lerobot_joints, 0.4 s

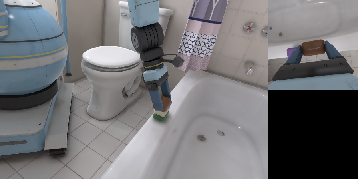R joints -52 70 11 96 -134 19 -41, 544 631 526, 31 34 -89, 73 -68 0, 77. Camera 956 370 824, -82 29 -50, 25 96 14
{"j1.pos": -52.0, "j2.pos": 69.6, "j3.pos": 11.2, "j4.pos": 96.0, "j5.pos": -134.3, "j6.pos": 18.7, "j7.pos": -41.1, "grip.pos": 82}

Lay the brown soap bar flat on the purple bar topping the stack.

{"j1.pos": -62.5, "j2.pos": 69.6, "j3.pos": 7.8, "j4.pos": 93.7, "j5.pos": -122.7, "j6.pos": 18.7, "j7.pos": -41.9, "grip.pos": 72}
